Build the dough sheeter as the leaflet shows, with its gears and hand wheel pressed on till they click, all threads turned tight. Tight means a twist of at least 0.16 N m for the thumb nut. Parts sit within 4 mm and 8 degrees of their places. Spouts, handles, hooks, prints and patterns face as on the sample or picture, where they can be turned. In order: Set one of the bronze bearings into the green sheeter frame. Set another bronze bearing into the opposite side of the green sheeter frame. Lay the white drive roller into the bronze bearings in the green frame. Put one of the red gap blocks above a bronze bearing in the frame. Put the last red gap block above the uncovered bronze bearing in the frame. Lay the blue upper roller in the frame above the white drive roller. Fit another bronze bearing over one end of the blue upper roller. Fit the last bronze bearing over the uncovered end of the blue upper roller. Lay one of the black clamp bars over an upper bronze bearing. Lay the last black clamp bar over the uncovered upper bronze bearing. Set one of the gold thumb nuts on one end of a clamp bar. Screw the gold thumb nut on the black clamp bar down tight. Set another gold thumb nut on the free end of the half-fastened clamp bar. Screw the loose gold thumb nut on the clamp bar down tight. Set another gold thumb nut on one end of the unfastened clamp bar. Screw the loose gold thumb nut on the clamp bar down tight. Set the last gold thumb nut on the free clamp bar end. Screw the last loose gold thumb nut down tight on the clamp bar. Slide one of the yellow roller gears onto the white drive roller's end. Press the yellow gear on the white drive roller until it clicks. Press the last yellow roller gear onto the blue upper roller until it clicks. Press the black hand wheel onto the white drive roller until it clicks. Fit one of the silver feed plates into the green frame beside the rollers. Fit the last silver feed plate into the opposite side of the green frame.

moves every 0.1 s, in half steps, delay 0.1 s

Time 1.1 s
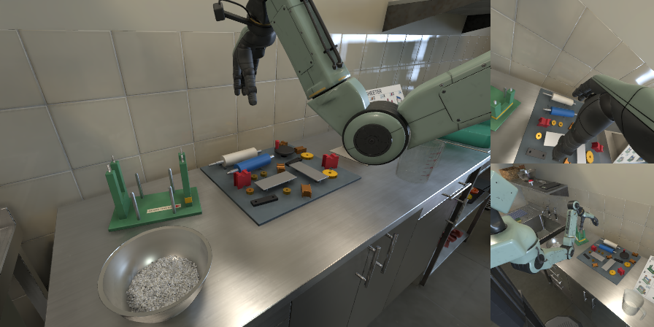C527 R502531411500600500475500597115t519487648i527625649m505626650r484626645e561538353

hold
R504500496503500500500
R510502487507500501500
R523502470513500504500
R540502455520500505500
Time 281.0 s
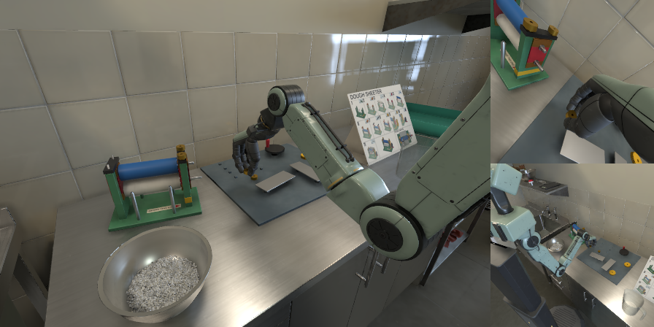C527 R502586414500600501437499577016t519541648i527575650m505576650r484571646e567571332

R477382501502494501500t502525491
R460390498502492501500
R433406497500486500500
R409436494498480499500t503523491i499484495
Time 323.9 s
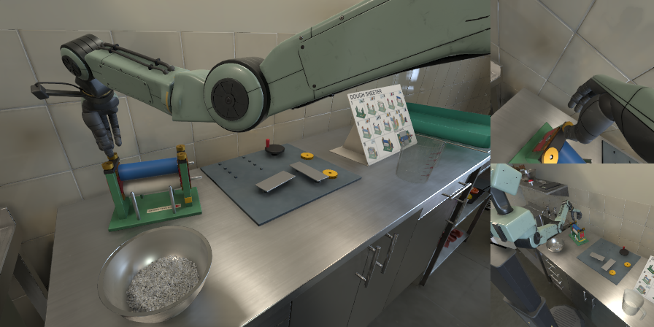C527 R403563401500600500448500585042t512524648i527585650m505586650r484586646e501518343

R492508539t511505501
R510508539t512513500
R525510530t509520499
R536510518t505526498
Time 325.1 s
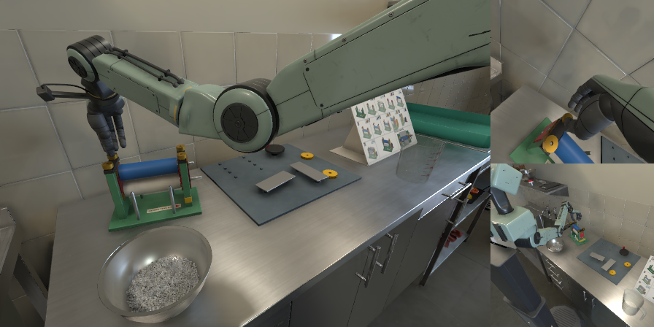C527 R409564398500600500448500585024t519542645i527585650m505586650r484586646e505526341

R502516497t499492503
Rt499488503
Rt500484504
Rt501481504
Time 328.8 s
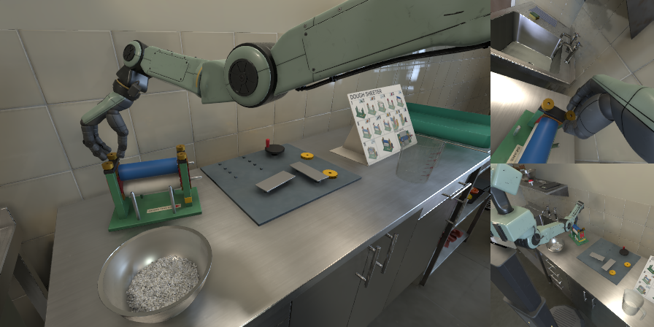C527 R410566398500600500402500480020t520536649i527575650m505575650r484575646e508513360

Rt501512496i500492497m500498498r500494500
Rt503526491i499484495m500494497
Rt503531488i499482494m500493496
Rt503528489
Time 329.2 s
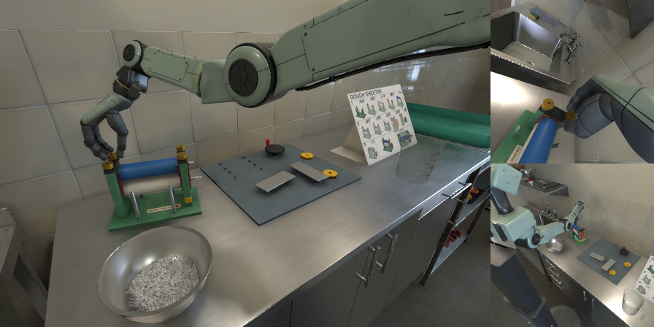C527 R410566398500600500402500480017t520537648i527574650m505573649r484569646e508513359

R500498500500516500500t503530489i499481494m501492497
R498498499500536500500i500481493
R498500499501552498500t504533487i499479492m501490496
R497500500501560498500t505535486i499479492
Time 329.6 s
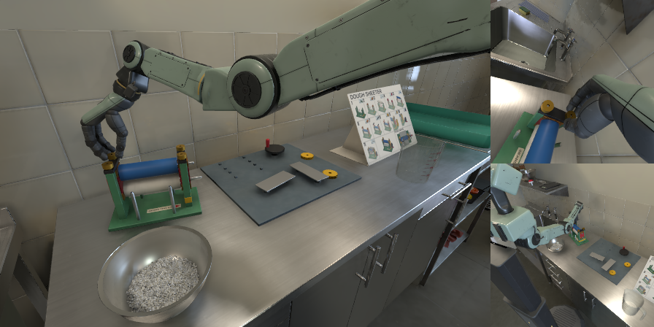C527 R410566398500600499400500493016t519538648i527573650m505573650r484569646e510520357

R497500500500564500500t506532487i499480493
R497500500502568501500t506531488i500482493m500491496
R497500500501568498500t506528489i499483493
R497500500501568498500t506527490i498484494m500492496
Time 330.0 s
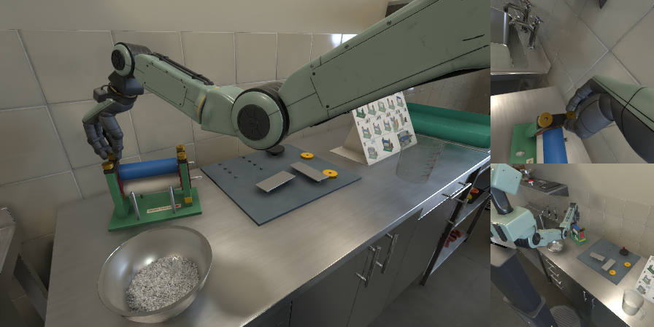C527 R409566398500600499408500540015t518538648i529573650m505573650r484569646e511530348

R497500500501570498500i498485495m501492497
R497500500501570498500
R499500502501568498500t507527490i499484494
R499500502501566498500
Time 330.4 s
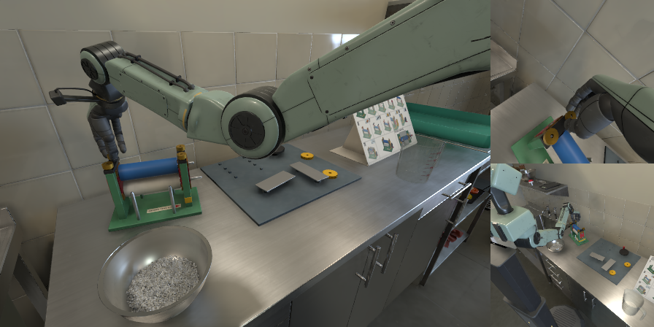C527 R409566398500600499441501580016t517538648i528573650m505574650r484569646e507529341

R499500502501560498500
R499500502501552498500
R499500502501536498500t509526491i498486495
R499500502501516498500
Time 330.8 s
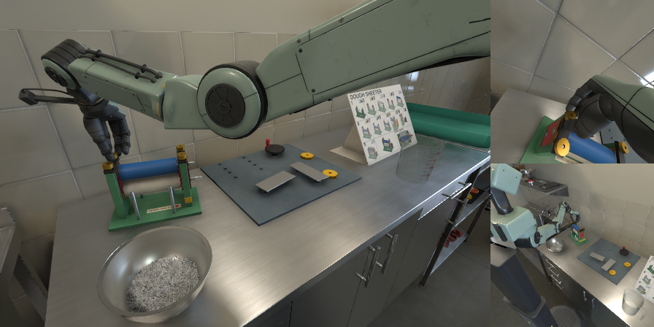C527 R409566398499600500482500598016t516538648i529572650m505574650r484569646e499518338

hold
hold
Rt507519494i499490496m500494497
Rt502506499i500497499m500498499
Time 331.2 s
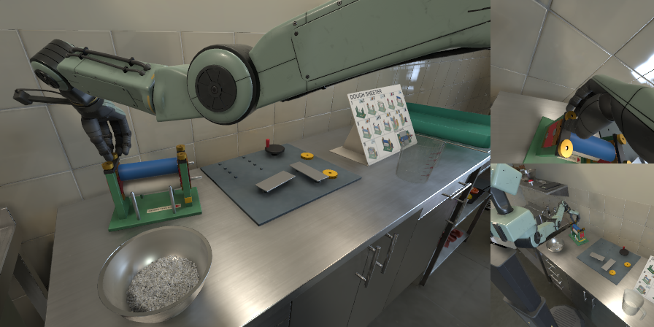C527 R409566398500600500488500599016t516538648i528573650m505574650r484569646e497514338

Rt500499500i500501500m500501500
Rr500501500
Rt501500500i500501500m500501500r500502500
Rt501500500i500501500m500501500
Rt501498500i500504500m500504500r500504500
Rt502494500i500508500m500507500r500509500
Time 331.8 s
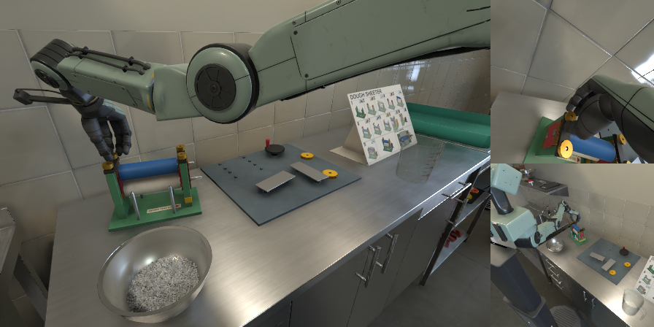C527 R409566398500600500488500599021t515535649i528574650m505576650r484570646e497514338

Rt504490500i499511500m500509500r500514500
Rt503493500i499508500
Rt502497500r500507500
hold
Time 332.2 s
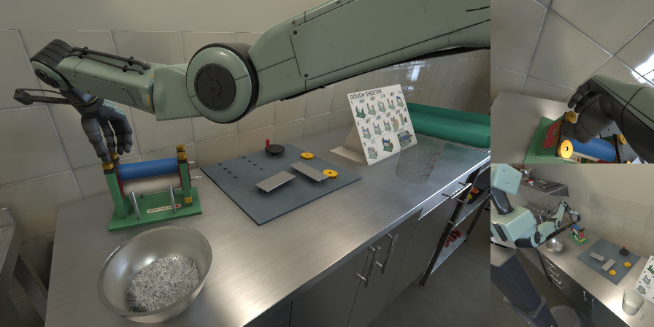C527 R409566398500600500489500599040t519526649i527585650m505585650r484584646e497513338

R501500498500496500500
R501500498500478500500
R501500498500458500500
R503500500500444500500
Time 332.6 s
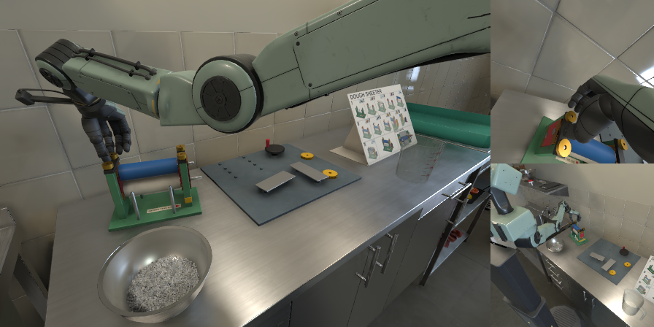C527 R409566398500600500477500597040t519527649i527585650m505585650r484585646e499517338

R502498501500436500500
R502500501500434500500
R503500500497432500500
R503500500497432500500
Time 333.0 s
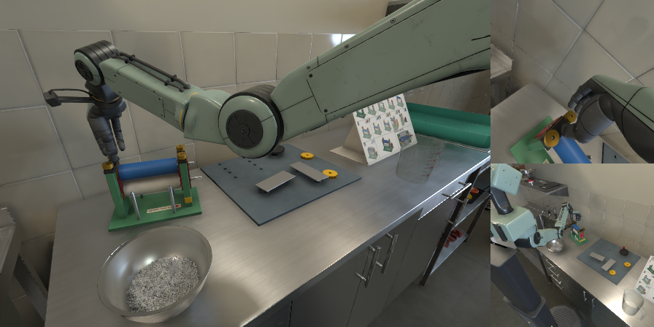C527 R409566398501600501434500575040t519527649i527585650m505585650r484585646e507529341

R502500501499432502500
R502500501499432502500
R502500501499434502500
R502500501497434500500
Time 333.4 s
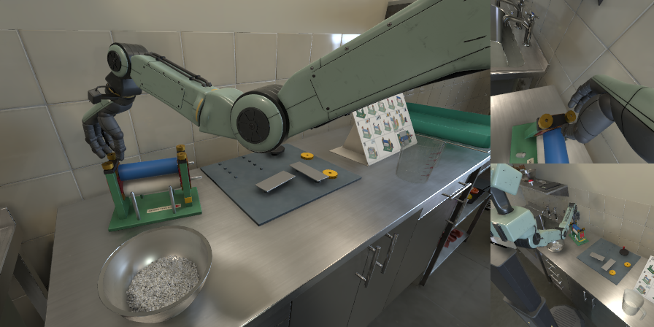C527 R409566398500600501405500532040t519527649i527585650m505585650r484585646e511530348

R502500501497438500500
R500498500497446500500
R502500501497454500500
R500498500500470500500
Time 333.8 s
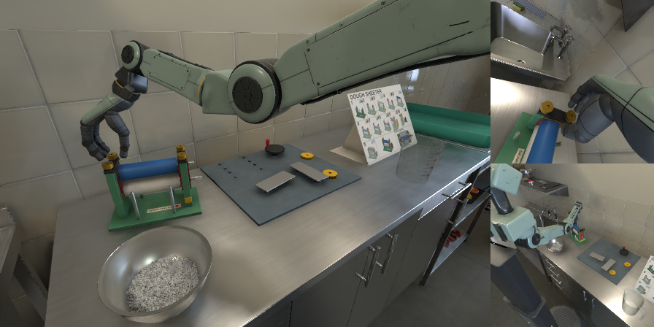C527 R410566398500600500401500488040t519527649i527585650m505585650r484585646e510520357

R500498500500490500500
hold
Rt500503500i500499500m500498500r500498500
Rt500506500i500496500m500495500r500494500
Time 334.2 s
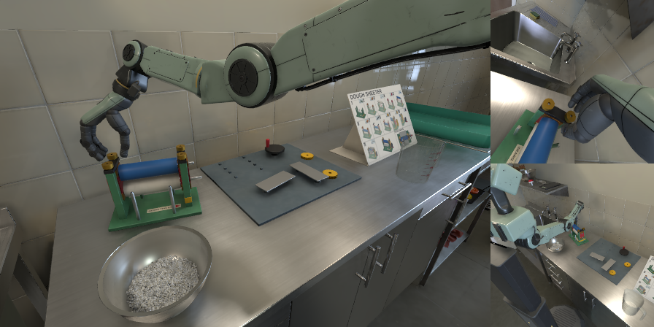C527 R410566398500600500402500480040t519527649i527585650m505585650r484585646e508513359

Rt500509500i500492500m500491500r500491500
Rt500511500i500490500m500490500r500489500
Rt500510500i500489500r500494500
Rt500498500i500495500m500494500r500494500
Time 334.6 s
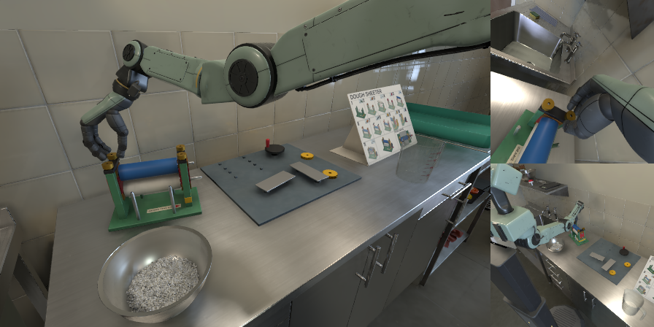C527 R410566398500600500402500480021t519536649i527577650m505576650r484575646e508513359

R500500500t501505498i500497499m500498499r500496500
Rt502521493i500490496m500494497
Rt504535486i499483493m501491495
Rt505540483i499479492m501490495
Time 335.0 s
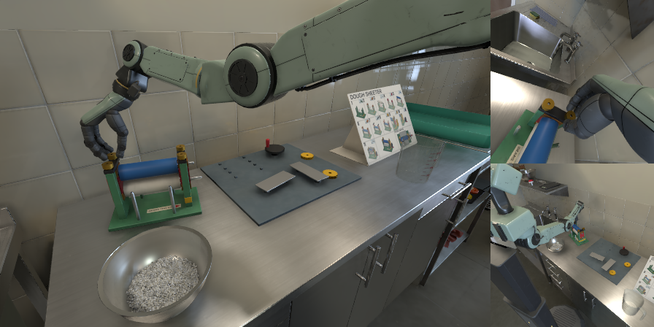C527 R410566398500600500402500480017t519537648i528574650m505573650r484570646e508513359

R500498500500502500500m501489495
R498498499500518500500i499478491m501488495r500499500
R497498498500536500500
R497498498500546500500t506535485i499479492m501489496
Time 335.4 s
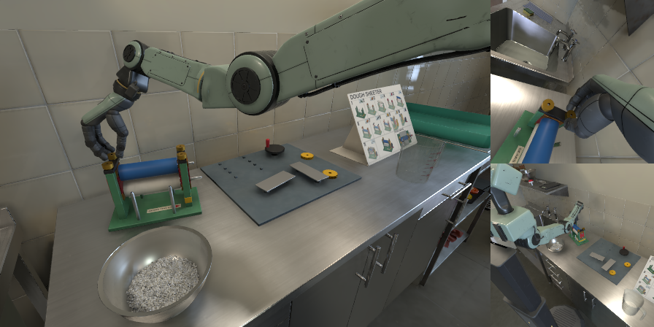C527 R410566398500600500401500489015t518539648i528574650m505574649r484570646e509516358

R497500500500556500500t507534486i498481493
R496500502500564500500t507533487i498483494
R496500502503568500500t509531487i498484494
R498500503503570500500t509530488i499485494m500489495
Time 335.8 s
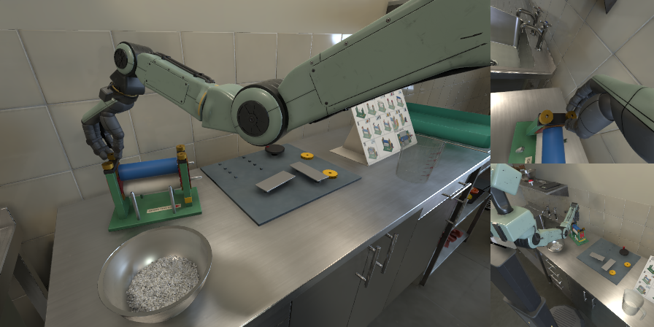C527 R410566397500600499405500532015t516539648i528573649m505575650r484569646e511528351

R498500503500570500500t509529489i499486495
R498500503501568498500t509528489
R499500504501564498500
R499498504503546500500
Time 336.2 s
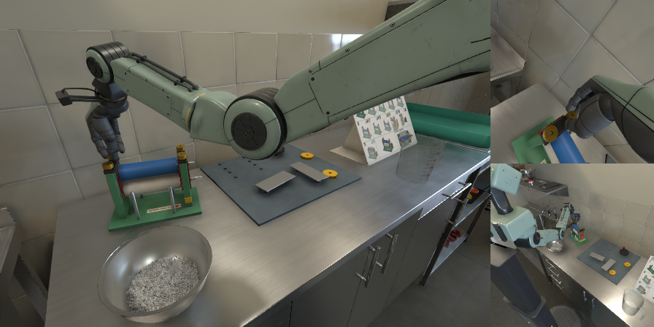C527 R409566397500600499433501574015t516539648i528572649m505575650r484569646e509530343

R502498504503522500500t510529489
hold
hold
Rt508521493i498490497m501491497
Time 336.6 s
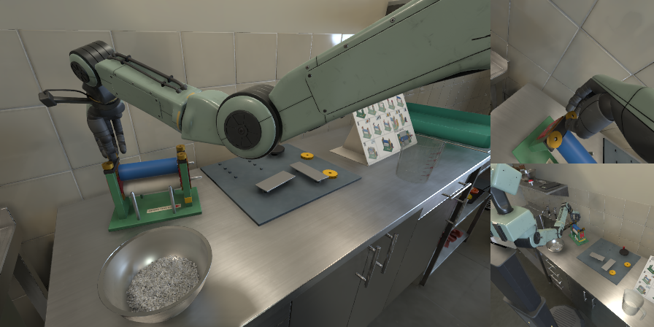C527 R409566397500600500444500583015t516539648i528572649m505575650r484569646e506528340

Rt502506498i499497499m500497499
Rt500499500i500500499m500501500
Ri501500500r500501500
Rt501500500i500501500m500501500r500502500
Ri500501500m500501500
Rt500498500i500503500m500504500r500504500
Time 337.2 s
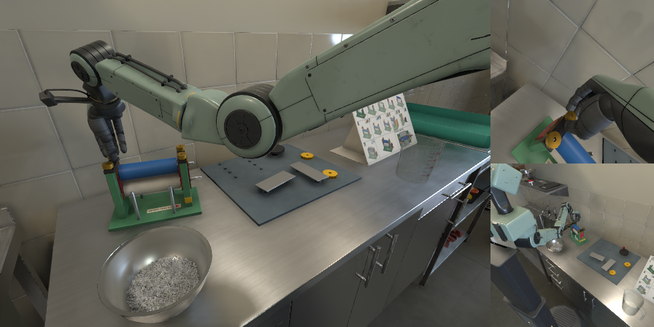C527 R409566398500600500445500583020t516536648i529574650m505576650r484570646e506528340

Rt501493500i499508500m500507500r500509500
Rt502492500i499509500m500505500r500511500
R500500500t503495500i499505500
Rt502499501
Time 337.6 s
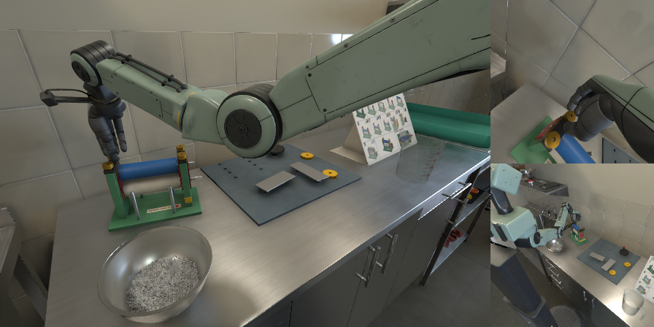C527 R409566398500600500445500583032t517531648i528581649m505582650r484578646e506528341

hold
Rt501501500
Rm501500500
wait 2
R500498500
R500490500
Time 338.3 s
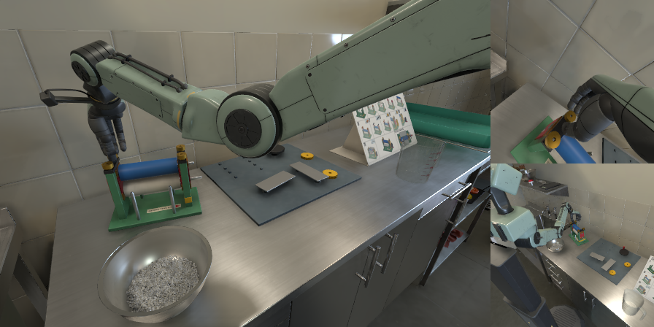C527 R409566398500600500445500583033t519530648i528582649m505582650r484582646e506528341

R500476500
R500456500
R504440505t500497500i499502500m500502499r500503500
R520430524501502498500t500494500i499506500m500506499r500506500
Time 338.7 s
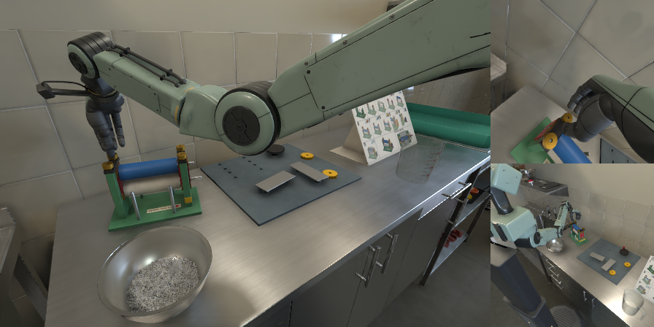C527 R409561398500600500445500583033t519530648i528582649m506582650r484582646e505527341

R538434546505502496500t500491500i500509500m500509500r500509500
R558466567508502496500t500489500i500511500m500511500r500511500
R575508582511504495500t500490500i500509500m500510500r500510499
R583536583511504495500m500506500
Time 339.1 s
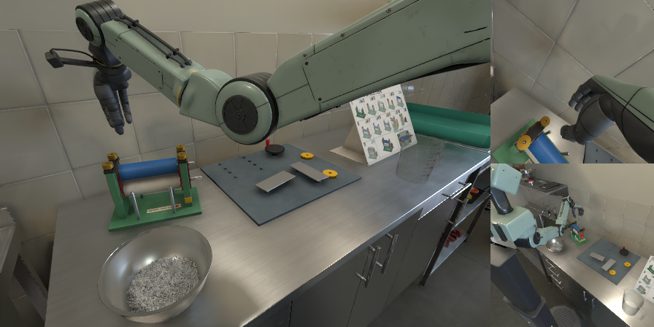C527 R417548407502600504446497584051t519521648i527591650m506591650r484592646e507525346

R587544578510504492500r500503500
R589546572510504492500
R592546567512504494500
R597546563511504491500
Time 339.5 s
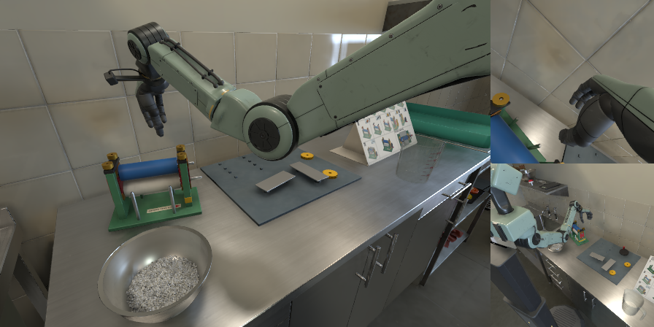C527 R436557425506599512448493585063t519515648i527597649m505597650r484598646e518536351

R600544560511504491500
R603542555511504491500
R605540552511504491500
R609538547510504490500
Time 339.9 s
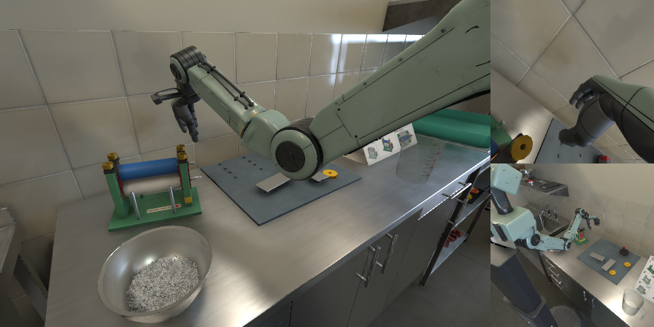C527 R458566439512597520450489586063t519515648i527597649m505597650r484598646e531547352

R611536541510506490500
R612534535510506490500
R614532529509504487500
R618530524509504487500
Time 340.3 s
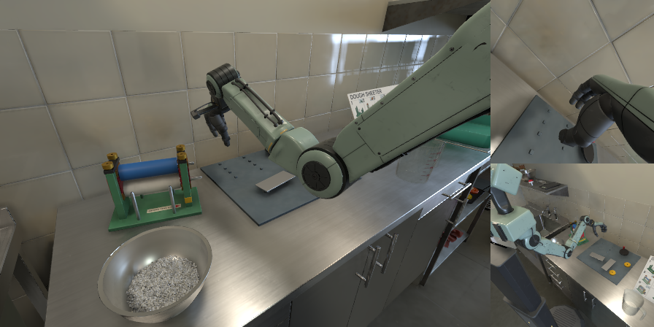C527 R483574449520594527452486587063t519515648i527597649m505597650r484598646e544556350

R618528520509506487500
R618526512509506487500
R619526508508506486500
R621524502509506484500
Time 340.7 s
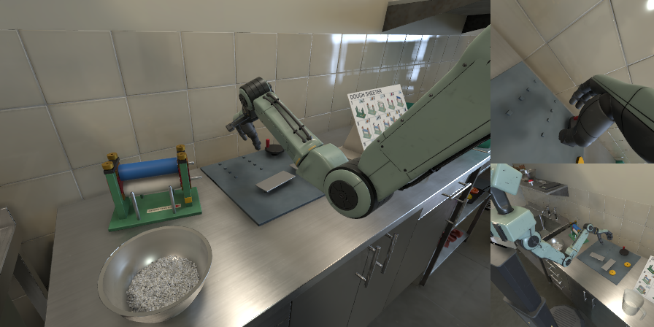C527 R510580453530590532454484587063t519515648i527597649m505597650r484598646e557564345

R621520495509506484500
R621516487507506483500
R619514484507508483500
R619512476507508483500
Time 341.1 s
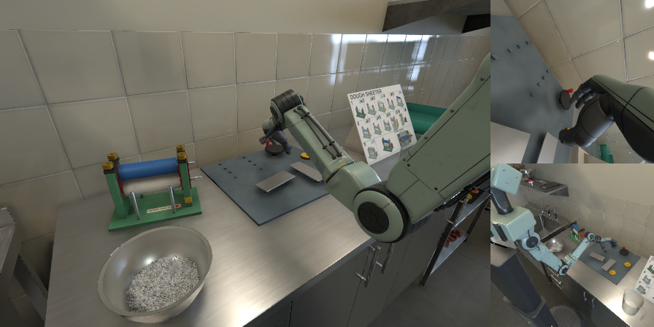C527 R537585453541584536455484588063t519515648i527597649m505597650r484598646e569570336

R617514472505508482500
R611524468504508483500
R601536468504506483500
R578546472503506485500
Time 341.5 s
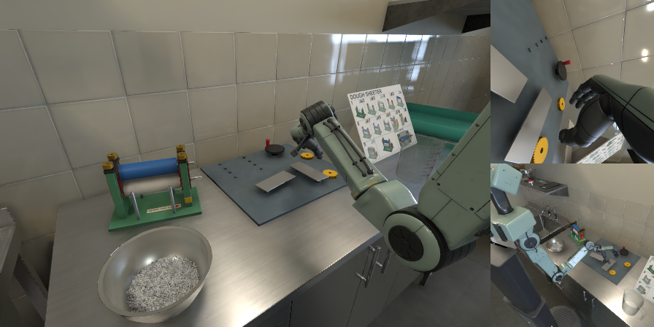C527 R564588447553577537459485590063t519515648i527597649m505597650r484598646e578575324

R553548476502504490500
R531538483500502493500
R517526490
hold
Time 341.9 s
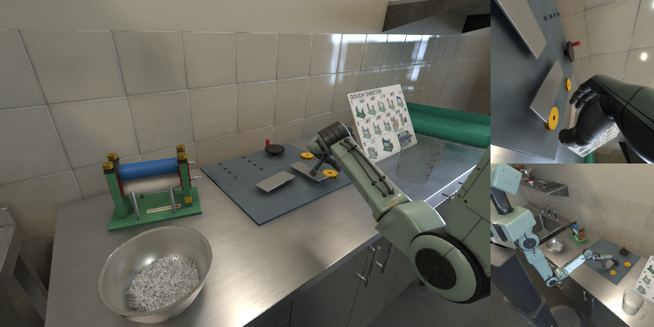C527 R577597441559571537460487591063t519515648i527597649m505597650r484598646e583576314

hold
R500500500
hold
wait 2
R499508502
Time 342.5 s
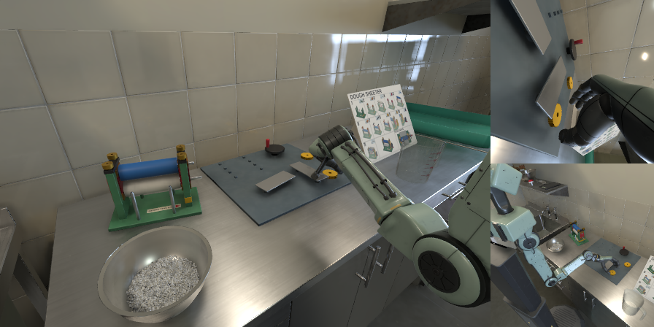C527 R578599441560571537460487591063t519515648i527597649m505597650r484598646e583576313

R499516502
R500524500
R500530500
R500526500
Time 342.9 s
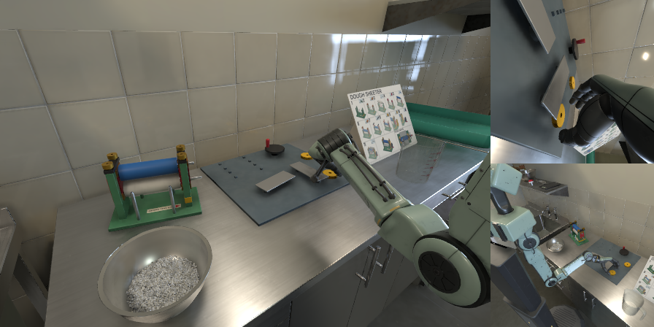C527 R578602441560571536460487591063t519515648i527597649m505597650r484598646e583576312

R500518500
hold
hold
Rt503500500
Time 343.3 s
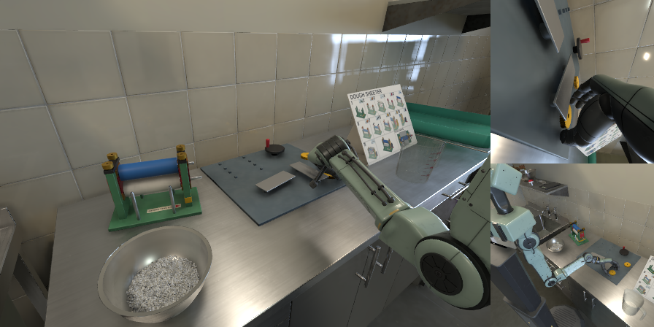C527 R578606441560571536460487591062t517515648i527597649m505597650r484598646e583576312

Rt503504500i500497500m500497500r500496500
Rt502508500i500493500m500493500r500493500
R500504500t502511500i500490500m500490500r500490500
Rt502512500i500489500m500489500r500489500
Rt503506500i500495500m500498500r500494500
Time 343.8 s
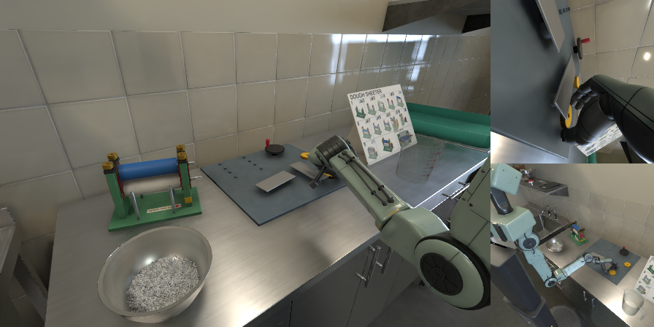C527 R578606441560571536460488591051t517521648i527590650m506591650r484592646e583576312

Rt504512498i500494499m500499499
Rt505527494i500486497m500497498
Rt506539488i500478494m500492497
Rt506536489
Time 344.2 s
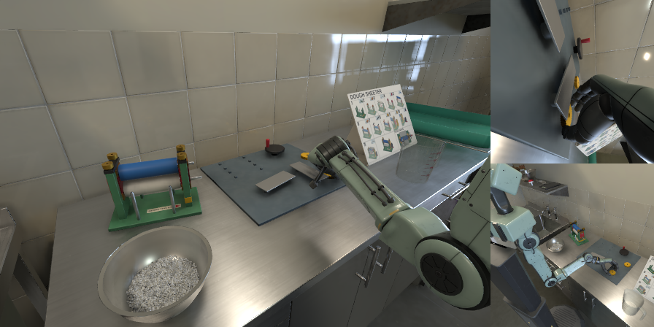C527 R578606441560571536460487591043t517525648i527589650m506586649r484585646e583576312

Rt506536488i499470492m500492498r500498500
Rt507533489i499468492r500495500
Ri498467492m500496500
Rt508532490
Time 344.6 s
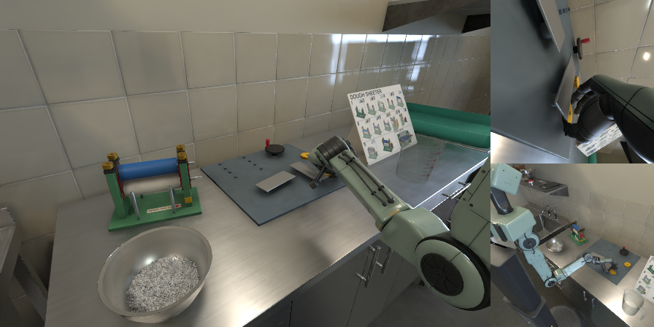C527 R578606441560571537460487591034t516530647i528592650m506576646r484583646e583576312

R500496500t507530491i498469493m500500501
R500488500t507526493i499474495m500501501
R500472500t506519496i500478496m500503501
R499454502t505511498i499482497m500505502
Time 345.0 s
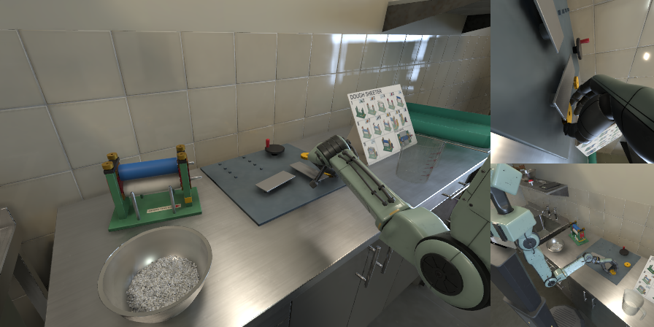C527 R578605441560571537460487591034t516531647i527592651m506575647r484581646e583576312

R483436503501498506500t504504500i499486498m500507502
R462426502504494512500t503505499i499485497
R434438503504488522500
R407472500504484532500t502512498m500500499
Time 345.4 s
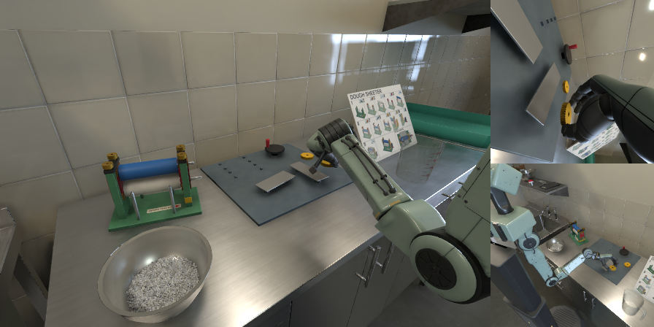C527 R574592441556573539458484590041t519526649i527590650m506582649r484580646e582576314

R390496496505482538500t502520496i499485497m500498499
R385508493503482541500t503529493i499481496m500495499
R387510487502482543500t504533491i499478495m500494499
R386508481502482546500t505535489i500475493m500495498
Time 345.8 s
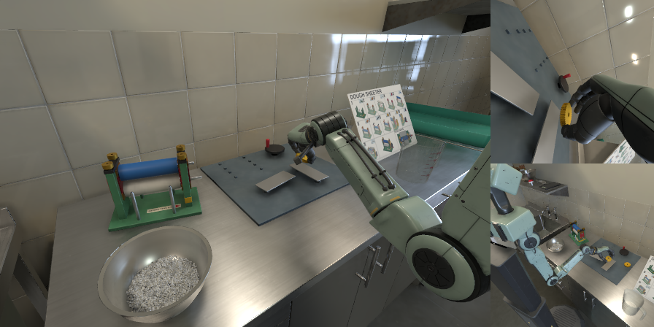C527 R550590441529584547454470583040t518526648i527589650m506580648r484581646e582576315

R388504475500484549500t506534489i500472493m500497499
R390500469497484549500t503520493i500485496m500496499r500502500
R393496461494484550500t498476508i500514505m500506503
R412494465493488544500
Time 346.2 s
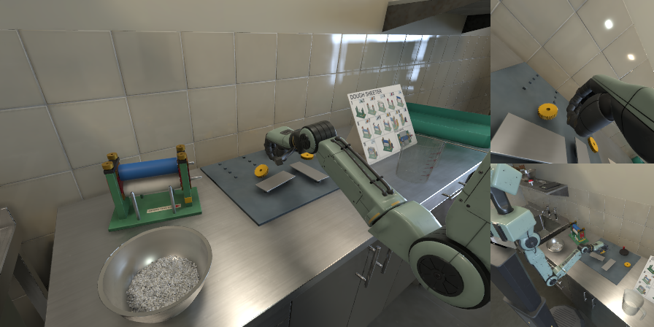C527 R524590436493587548457454578000t521555641i527568645m506575647r484581646e582576313

R455496481496494524500
Ri500504501
hold
R500500500
